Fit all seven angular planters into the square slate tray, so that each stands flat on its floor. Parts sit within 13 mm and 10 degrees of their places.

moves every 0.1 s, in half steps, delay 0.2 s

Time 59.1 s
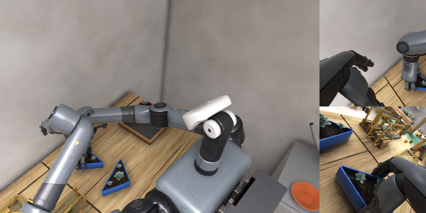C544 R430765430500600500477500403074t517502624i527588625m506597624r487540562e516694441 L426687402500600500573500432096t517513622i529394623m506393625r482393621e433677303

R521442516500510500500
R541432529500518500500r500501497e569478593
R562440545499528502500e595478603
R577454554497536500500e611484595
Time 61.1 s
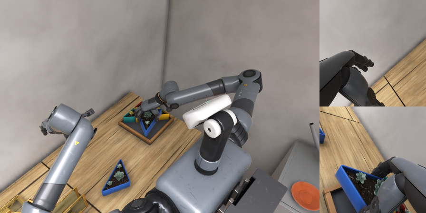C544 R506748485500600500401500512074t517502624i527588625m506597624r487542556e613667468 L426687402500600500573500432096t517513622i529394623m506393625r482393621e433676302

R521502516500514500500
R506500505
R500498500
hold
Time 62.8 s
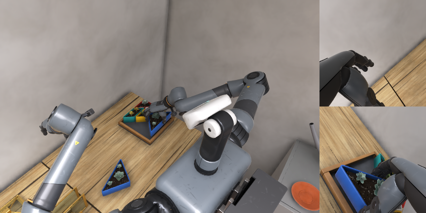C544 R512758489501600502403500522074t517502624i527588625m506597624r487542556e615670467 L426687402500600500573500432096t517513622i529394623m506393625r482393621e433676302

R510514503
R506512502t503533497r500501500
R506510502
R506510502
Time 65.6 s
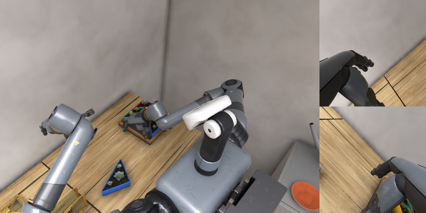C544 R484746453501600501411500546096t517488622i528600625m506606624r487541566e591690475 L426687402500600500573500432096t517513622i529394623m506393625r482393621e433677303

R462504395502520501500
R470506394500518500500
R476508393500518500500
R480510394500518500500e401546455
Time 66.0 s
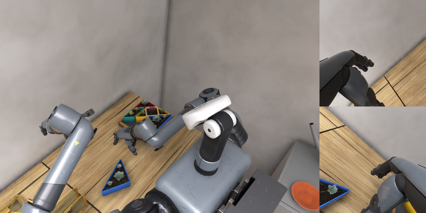C544 R476747430500600501419500559096t517488622i528600625m506605624r487541566e568703472 L426687402500600500573500432096t517513622i529394623m506393625r482393621e433677303

R485512395500514500500e408538449 L500500500
R487514415500510500500e431530455
R489512441e456520466
R495508471
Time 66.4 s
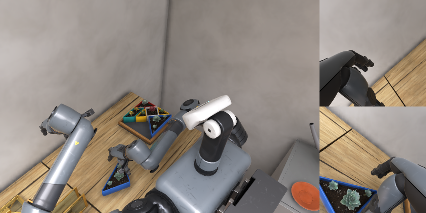C544 R472749409500600501426500568096t517488622i528600625m506605624r487541566e549712461 L426687402500600500573500432096t517513622i529394623m506393625r482393621e433677303

hold
R502500501
hold
R500502500
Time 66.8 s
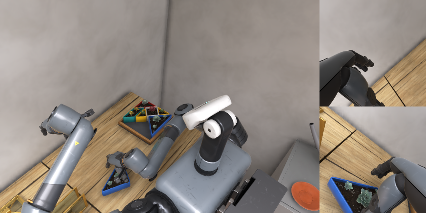C544 R471750405500600500427500568096t517488622i528600625m506605624r487541566e547713459 L426687402500600500573500432096t517513622i529394623m506393625r482393621e433677302

R498514499
R497528500
R499538502
R500542500
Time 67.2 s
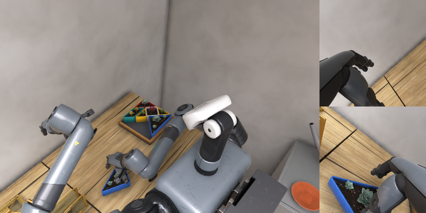C544 R471753405500600500427500568096t517488622i528600625m506605624r487541566e547714459 L426687402500600500573500432096t517513622i529394623m506393625r482393621e433677302

R500540500
R501536498t500502500i500500499m500497500
R500528500t500507501i500495499m500492500e503502502
R500520500t500510501i499491499m500487500
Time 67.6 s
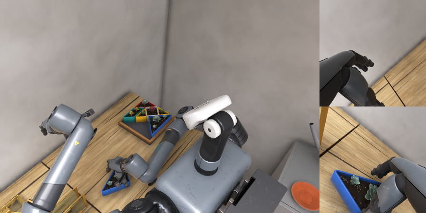C544 R471762405500600500427500568096t517489622i528600626m506605624r487541566e549716458 L426687402500600500573500432096t517513622i529394623m506393625r482393621e433677302

R500510503t500514501m500487500
Rt500508501i499492499m500488500
Rt500500501i499490500m500501501
Ri499488500m500501500
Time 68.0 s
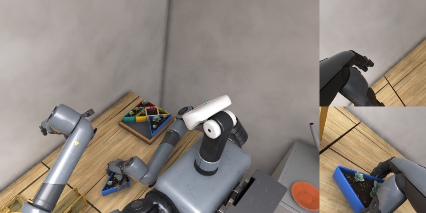C544 R471764405500600500426500568080t517497623i527590625m506596624r487541566e549716458 L426687402500600500573500432096t517513622i529394623m506393625r482393621e433677303

Rt500508501i500499500m500498500
Rt501524501i500496500m500490499r500500498
Rt501536499i499491499m500485499r500500497
Rt501536498i499485499m500482499
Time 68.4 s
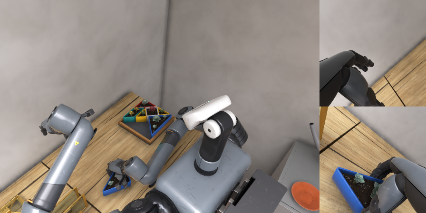C544 R471764405500600500427500568077t517497624i527587625m506596624r487541566e549716458 L426687402500600500573500432096t517513622i529394623m506393625r482393621e433677303

R500496500i499483499r500500497
R499480502m500481499r500500497
R501460506497498500500t502533498
R508442529499488502500r500500497
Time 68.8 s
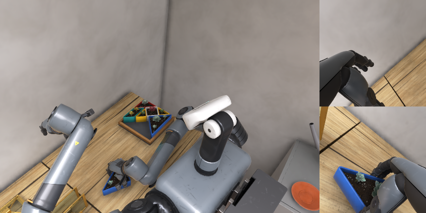C544 R471763405500600500427500568075t516500624i527587625m506596625r487541562e549716458 L426687402500600500573500432096t517513622i529394623m506393625r482393621e433677303

R517432556500476500500
R524440581500464500500e582430568
R527456596498456499500t503533498r500501498e609420565
R529470603498450499500e622416551
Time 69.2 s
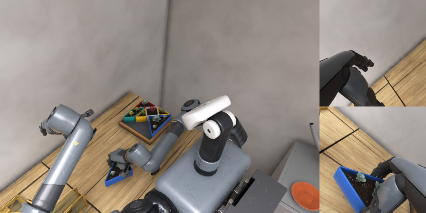C544 R474751416500600500416500555075t516500624i527586625m506596625r487541559e559707468 L426687402500600500573500432096t517513622i529394623m506393625r482393621e433677302

R529478603500448500500e620414534
R529484603500446500500r500501499e609412518
R529486603500446500500e591408506
R528490605499446502500
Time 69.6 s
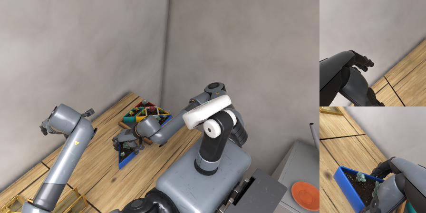C544 R480747438501600500402501519074t517500624i527586625m506595625r487542558e585688476 L426687402500600500573500432096t517513622i529394623m506393625r482393621e433677303

R530494606497446500500
R527496603499450502500
R524498597500454500500
R525502592500454500500
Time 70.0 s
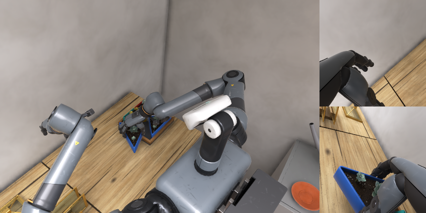C544 R486746461500600499402500480074t517500624i527586625m506595625r486542557e596672475 L426687402500600500573500432096t517513622i529394623m506393625r482393621e433677303

R527504593500454500500
R524508581499464502500
R518508559499480502500
R512506534500492500500
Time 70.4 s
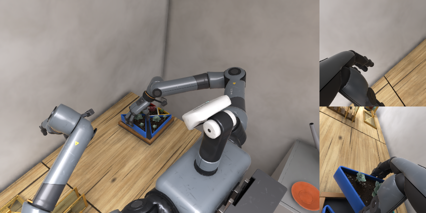C544 R491747481500600499413499451074t517500624i527586625m506595625r486542557e594672476 L426687402500600500573500432096t517513622i529394623m506393625r482393621e433677303

hold
hold
hold
R500498500503500500500
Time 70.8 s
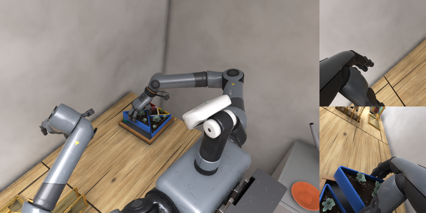C544 R493748485500600499414499448074t517500624i527586625m506595625r486542557e593674476 L426687402500600500573500432096t517513622i529394623m506393625r482393621e433677303

R502506497505500504500
R503514492506500505500
R505520494505500504500
R501522498
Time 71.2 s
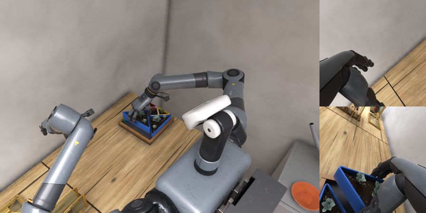C544 R493750485498600502414499448074t517500624i527586625m506595625r486542557e594674476 L426687402500600500573500432096t517513622i529394623m506393625r482393621e433677303

R496524502
R494524505
R496522505
R499518502
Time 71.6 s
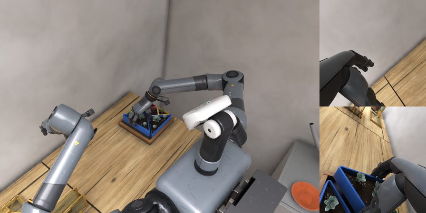C544 R492756485497600503414499448074t517500624i527586625m506595625r486542557e593677476 L426687402500600500573500432096t517513622i529394623m506393625r482393621e433677303

R493512500
R486506502
R489506501
R494506501
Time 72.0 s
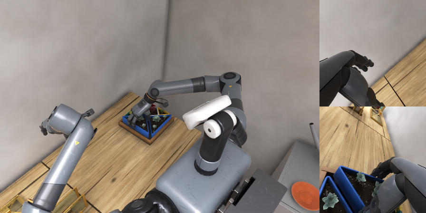C544 R491759486498600503414499448074t517500624i527586625m506595625r486542557e591679476 L426687402500600500573500432096t517513622i529394623m506393625r482393621e433677303

R500508500e497498500
R501510498e497500500
R498508499e497502500
R498510499e497504500
